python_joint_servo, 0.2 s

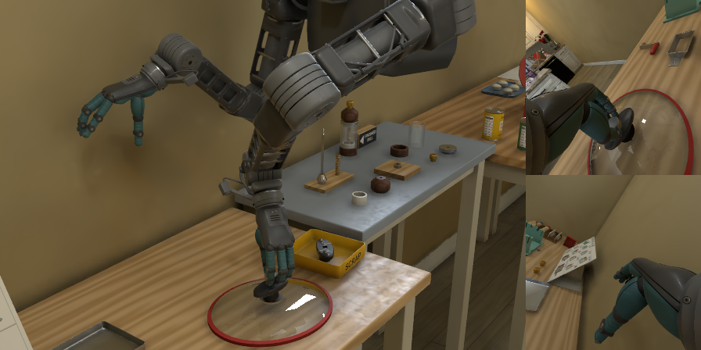R joints 3 12 -17 128 -7 -74 21, 523 -172 1144, 34 -1 -94, 94 0 34, 96, tips 15 -12 123, 21 106 124, 4 106 125, -13 107 122. L joints 73 5 -133 100 65 -88 -173, 307 93 885, 0 0 -100, -23 -97 0, 17, tips 15 -30 124, 21 -63 125, 4 -62 125, -12 -58 122. Torso joints 632. Base. Camera 995 1214 1622, -48 -80 -37, -86 52 0
right.servo_j([0.046, 0.212, -0.290, 2.240, -0.130, -1.289, 0.371])
right.gripper.move(0.096)
right.move_thumb(0.015, -0.012, 0.123)
right.move_index(0.021, 0.106, 0.124)
right.move_middle(0.004, 0.106, 0.125)
right.move_ring(-0.013, 0.107, 0.122)
left.servo_j([1.274, 0.083, -2.329, 1.738, 1.128, -1.543, -3.015])
left.gripper.move(0.017)
left.move_thumb(0.015, -0.030, 0.124)
left.move_index(0.021, -0.063, 0.125)
left.move_middle(0.004, -0.062, 0.125)
left.move_ring(-0.012, -0.058, 0.122)
torso.move(0.632)
base.move(0.000, 0.000, 0.000)

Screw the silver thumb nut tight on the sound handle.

left.servo_j([1.270, 0.089, -2.322, 1.733, 1.139, -1.546, -3.005])
left.gripper.move(0.003)
left.move_thumb(0.015, -0.035, 0.123)
left.move_index(0.021, -0.060, 0.124)
left.move_middle(0.004, -0.060, 0.124)
